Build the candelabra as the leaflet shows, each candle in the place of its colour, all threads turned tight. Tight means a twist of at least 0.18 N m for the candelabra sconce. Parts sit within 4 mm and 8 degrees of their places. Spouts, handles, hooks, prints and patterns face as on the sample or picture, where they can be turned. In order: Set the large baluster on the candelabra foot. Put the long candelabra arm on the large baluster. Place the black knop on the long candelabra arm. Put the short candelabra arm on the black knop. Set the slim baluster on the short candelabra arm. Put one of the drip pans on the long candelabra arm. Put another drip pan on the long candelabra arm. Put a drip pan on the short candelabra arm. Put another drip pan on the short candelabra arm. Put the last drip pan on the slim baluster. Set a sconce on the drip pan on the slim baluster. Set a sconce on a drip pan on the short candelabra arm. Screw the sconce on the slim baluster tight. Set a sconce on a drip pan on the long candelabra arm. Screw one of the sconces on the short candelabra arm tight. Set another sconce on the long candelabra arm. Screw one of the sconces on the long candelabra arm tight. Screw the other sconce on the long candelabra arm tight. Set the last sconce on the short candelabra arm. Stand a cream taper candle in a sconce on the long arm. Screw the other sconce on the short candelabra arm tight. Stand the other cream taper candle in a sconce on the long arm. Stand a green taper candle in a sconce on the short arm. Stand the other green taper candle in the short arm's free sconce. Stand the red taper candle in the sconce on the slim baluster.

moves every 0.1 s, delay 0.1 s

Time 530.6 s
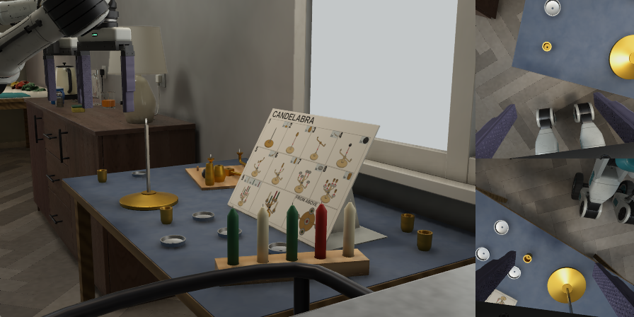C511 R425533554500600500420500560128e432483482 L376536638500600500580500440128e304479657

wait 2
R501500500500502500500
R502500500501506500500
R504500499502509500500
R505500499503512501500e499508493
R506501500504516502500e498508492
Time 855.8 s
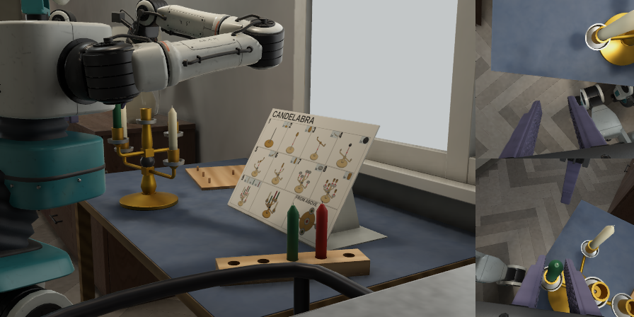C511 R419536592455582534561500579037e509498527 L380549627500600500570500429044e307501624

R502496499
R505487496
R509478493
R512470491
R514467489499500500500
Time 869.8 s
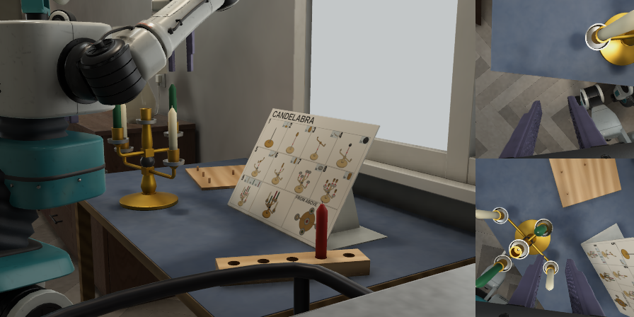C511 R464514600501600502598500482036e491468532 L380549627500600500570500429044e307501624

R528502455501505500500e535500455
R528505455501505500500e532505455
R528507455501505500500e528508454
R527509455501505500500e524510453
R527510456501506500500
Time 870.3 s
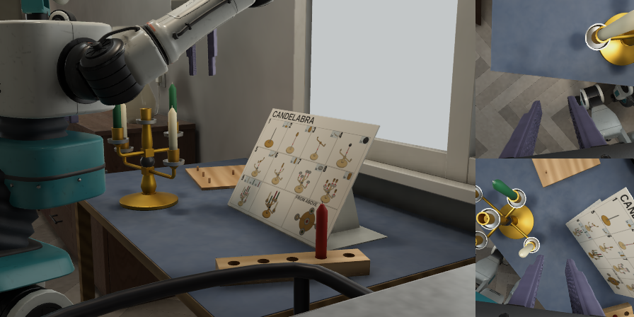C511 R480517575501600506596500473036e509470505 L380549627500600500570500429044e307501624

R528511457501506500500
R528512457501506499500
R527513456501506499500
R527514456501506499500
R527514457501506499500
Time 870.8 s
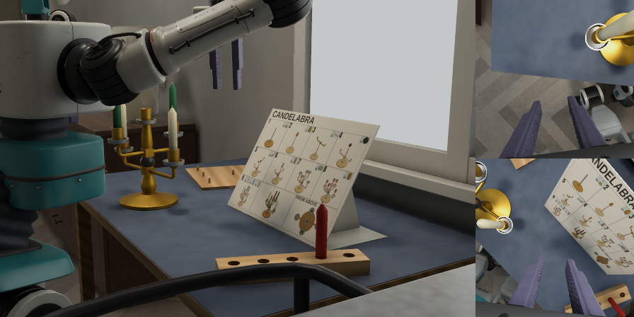C511 R495524550503599510593501462036e517482478 L380549627500600500570500429044e307501624

R526515457501506499500e499525452
R526516457501506499500
R526517458501506499500
R527518458501506499500
R527518458501505499500
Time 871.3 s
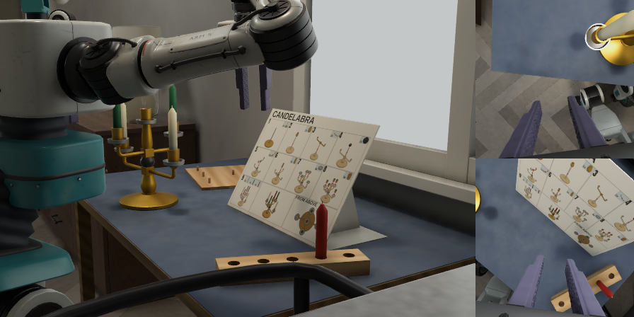C511 R510533527506599513588501452036e513499451 L380549627500600500570500429044e307501624

R526519458501505498500
R526520459501505498500
R525522459501505499500
R525523460501505499500
R525525461501505499500e470520473
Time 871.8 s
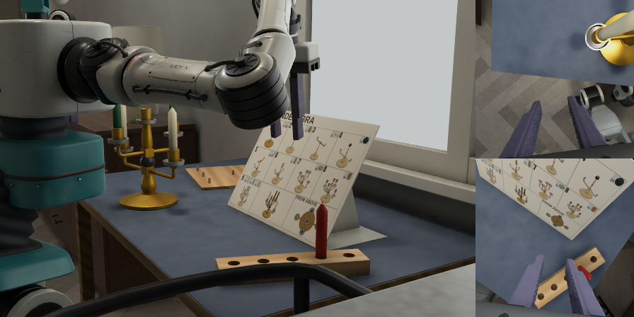C511 R524545504509598515583501444036e500517432 L380549627500600500570500429044e307501624

R524527462500504499500e467510472
R521527465500503498500e468500476
R517527471500502498500e473499482
R512525480500502499500
R507521490
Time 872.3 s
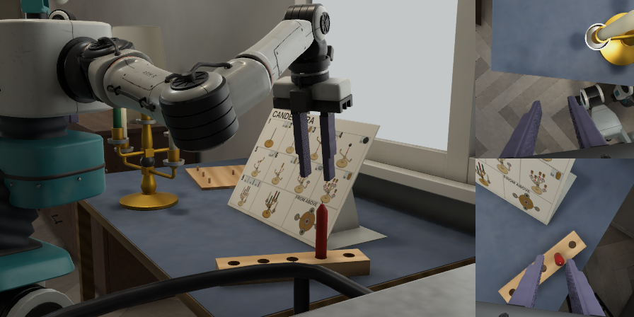C511 R534560487512598516579500439036e484520420 L380549627500600500570500429044e307501624

R503514496
hold
hold
hold
R500500501
R500501501
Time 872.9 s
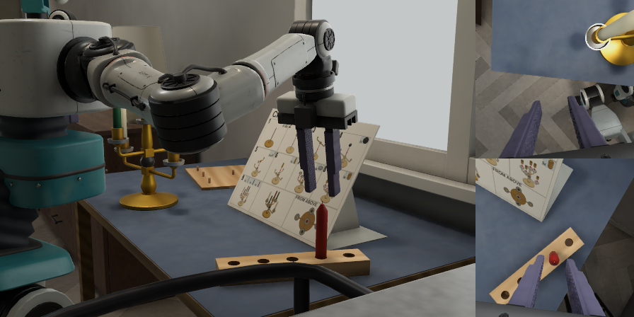C511 R535563486512598516579500439036e483520419 L380549627500600500570500429044e307501624

R501507502
R502513503
R502519502
R501524501e495503497
R500526500e495505498
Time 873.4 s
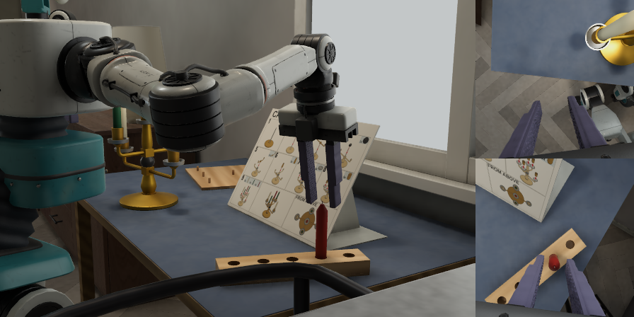C511 R536572487512598515579500439036e482520419 L380549627500600500570500429044e307501624

R500524500
R500520500
R500516500500500500464
R500510500
R500506500
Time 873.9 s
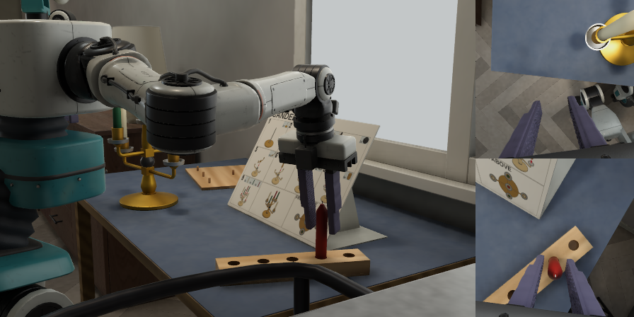C511 R536582487512598515579500439036e481520418 L380549627500600500570500429044e307501624

hold
hold
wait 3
R500493500
R500485500
R500477500
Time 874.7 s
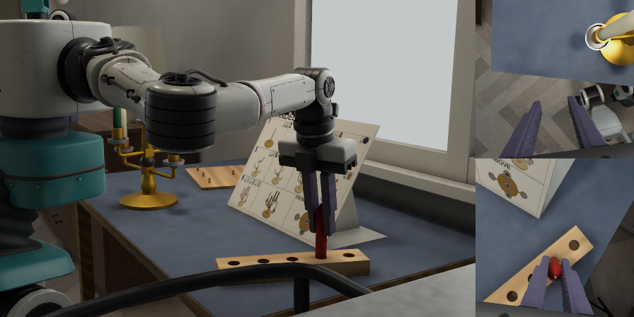C511 R536580487512598516579500439019e481520418 L380549627500600500570500429044e307501624

R499471501e504502502
R495465506500499500500e508501504
R491461512500498500500e513499507
R484461519500496500500
R478463526500494500500
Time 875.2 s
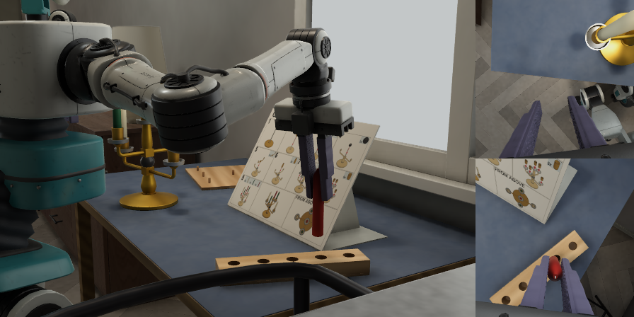C511 R533562490512598516581500441019e486520421 L380549627500600500570500429044e307501624

R474466531500492500500
R472469534500491501500
R471472535500491501500
R471474536500490501500
R470476536500490501500
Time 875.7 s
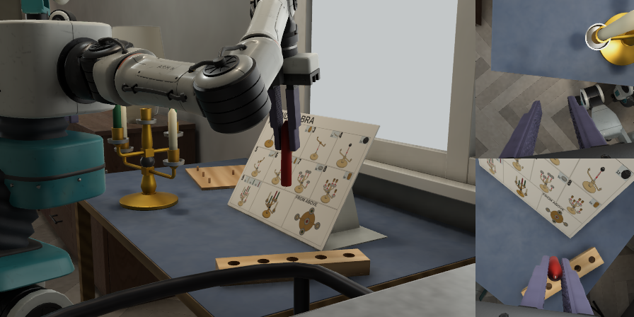C511 R518544508510598517589499454019e501512433 L380549627500600500570500429044e307501624

R470477537501489500500
R469478537501489500500
R469479538500489501500
R469480538500488501500e520475542
R468481538501488501500e514472543
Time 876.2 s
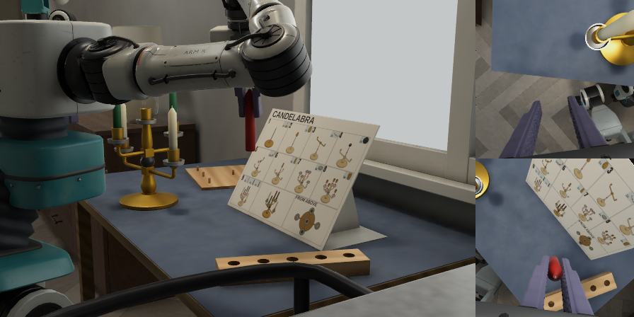C511 R501531529505598518597500474019e515500455 L380549627500600500570500429044e307501624

R468481538501488500500
R468482539501488500500
R468483539501488500500
R467484539500488501500
R467485539500488501500e495478548
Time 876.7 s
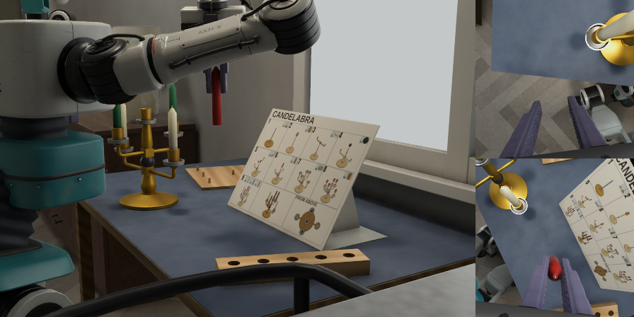C511 R483521550501598519600499497019e519486483 L380549627500600500570500429044e307501624

R467486540501489500500e490478546
R467486540501489500500e488481545
R467487539501489500500e485484545
R467488540501490500500e482486544
R467490540501490500500e478488543
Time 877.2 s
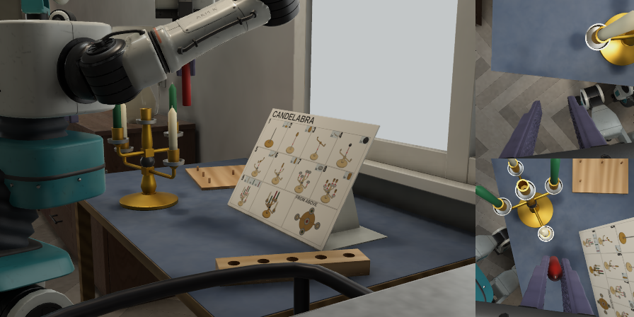C511 R464514572497598519598500519019e510475510 L380549627500600500570500429044e307501624

R467491540501491500500e475489541
R467493540501491500500e473491539
R467496540501492501500
R468499539501493501500
R473504534501495500500
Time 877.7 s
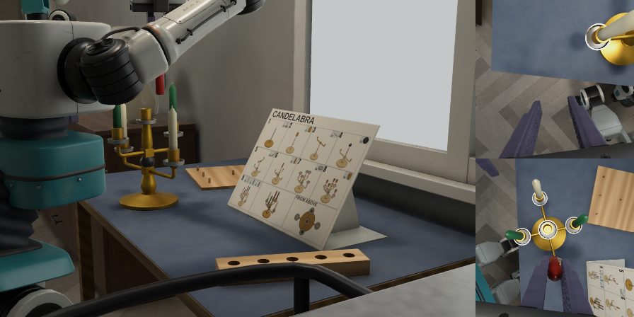C511 R445510594493598518594500535019e494471532 L380549627500600500570500429044e307501624

R479510526
R488513516501499500500
R495514507
R499509502
hold
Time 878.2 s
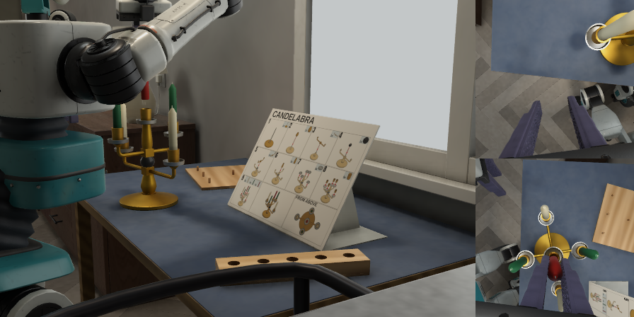C511 R437516604493598518592500539019e489473538 L380549627500600500570500429044e307501624

hold
hold
R500502500
R500504500
R500505500
R500505500
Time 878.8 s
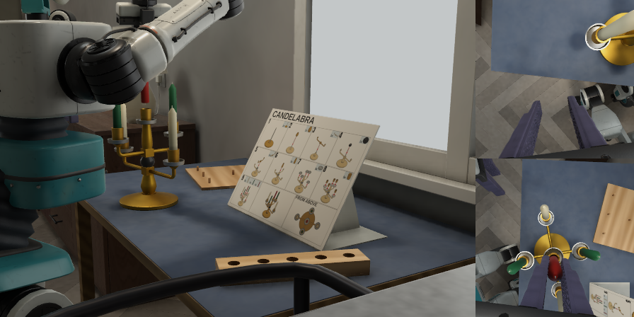C511 R437517604493598519592500539019e489474538 L380549627500600500570500429044e307501624

R500505500
R500505500
R500505500
R500505500
R500505500
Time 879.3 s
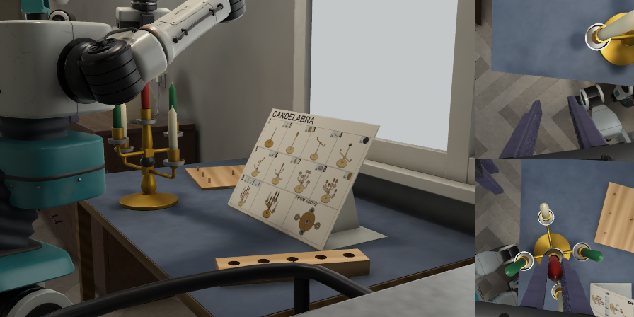C511 R437520604493598518592500539019e490475539 L380549627500600500570500429044e307501624

R500505500
R500505500
R500505500
R500507500
R500508500
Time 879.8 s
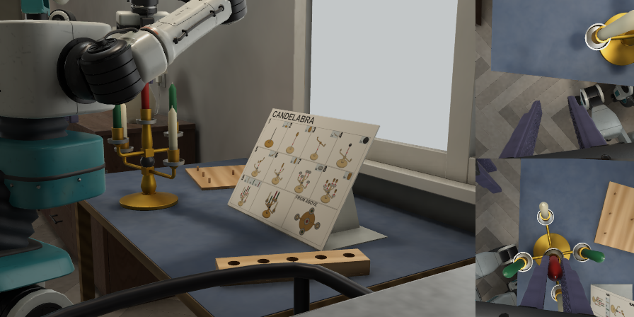C511 R437522605493598519592499539019e491476539 L380549627500600500570500429044e307501624

R500509500
R500510500
R500510500
R500510500
R500510500
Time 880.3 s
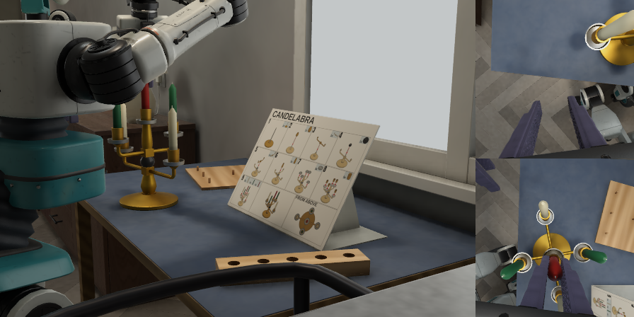C511 R437525605493598519592499538019e492477539 L380549627500600500570500429044e307501624

R500510500
R500510500
R500510500
hold
hold
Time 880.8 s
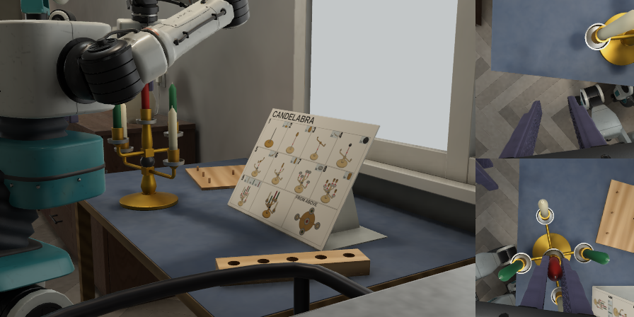C511 R437526605493598519592499538019e492478539 L380549627500600500570500429044e307501624

R500500501500500500500
hold
hold
hold
R500500501500500500517
hold
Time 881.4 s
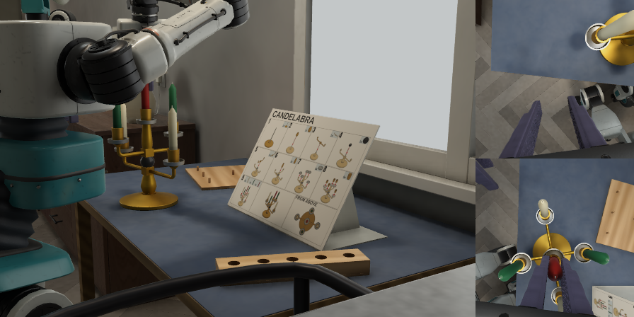C511 R437526605493598519592500538019e492478539 L380549627500600500570500429044e307501624

hold
hold
hold
hold
R500498499
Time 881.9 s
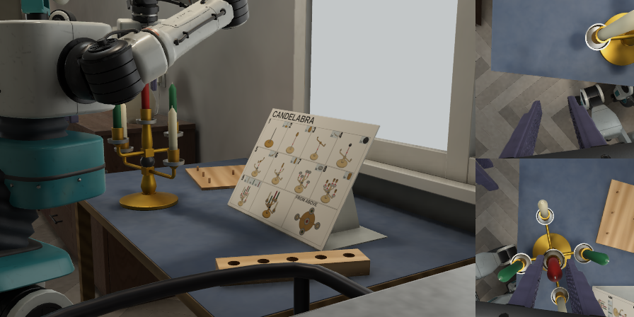C511 R437526605493598519592500538036e492478539 L380549627500600500570500429044e307501624

R500493499
R500484499
R499471499
R501462499
R504463497
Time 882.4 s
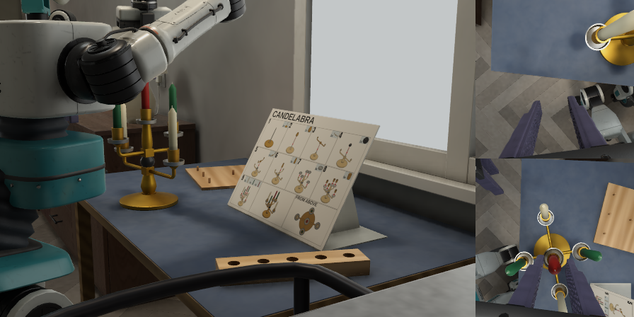C511 R438514604493598519592500538036e489473538 L380549627500600500570500429044e307501624

R509469493
R517479488
R523489483
R527499480
R525505481499500500500
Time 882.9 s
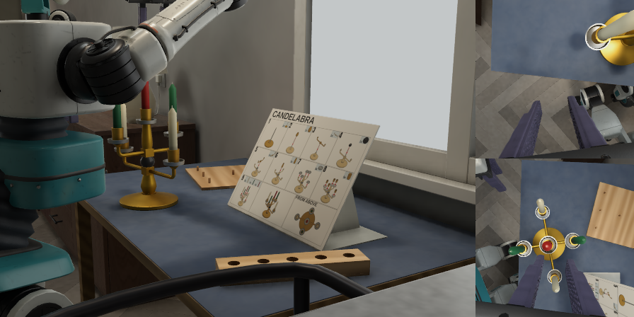C511 R447504597492598519592500538036e494470531 L380549627500600500570500429044e307501624

R519506485
R512505491
R505503496
hold
hold
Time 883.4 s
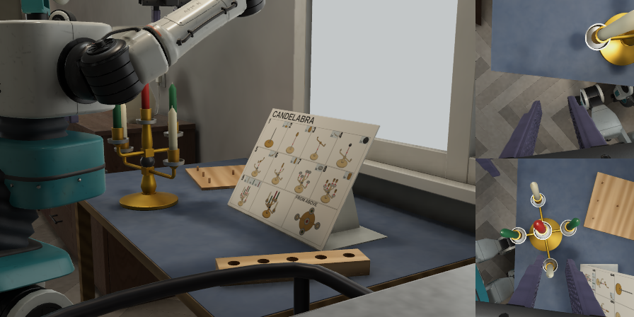C511 R453507593492598518592500539036e500472526 L380549627500600500570500429044e307501624

hold
hold
hold
hold
hold
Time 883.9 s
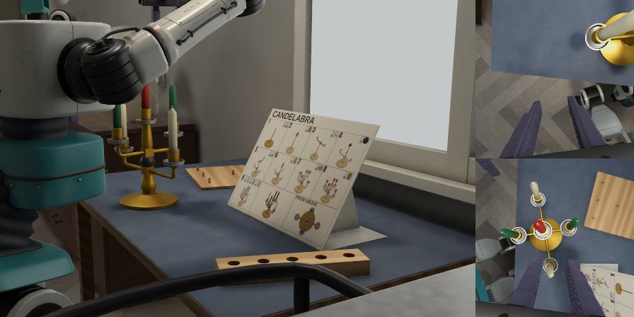C511 R453507593493598518592500538036e500472526 L380549627500600500570500429044e307501624

hold
hold
hold
hold
hold
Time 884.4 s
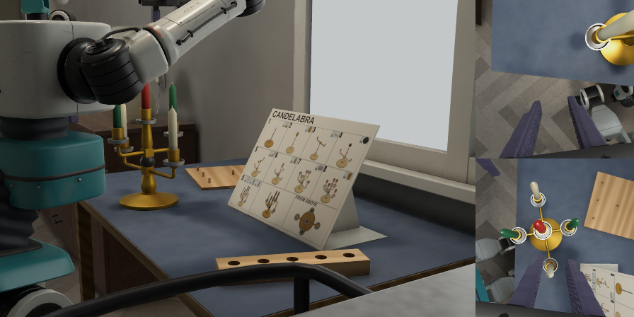C511 R453507593493598518592500538036e500472526 L380549627500600500570500429044e307501624

done
